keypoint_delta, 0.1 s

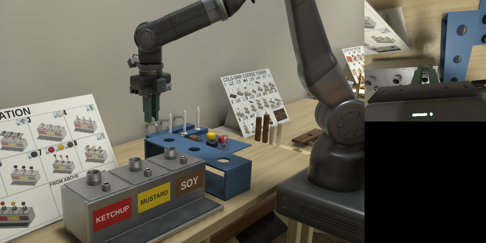R -83 290 1051, 0 100 1, 71 -1 71, 15. Base. Camera 503, 0 28 96, 100 -1 0

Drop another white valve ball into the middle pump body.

R489509447502500502495501496
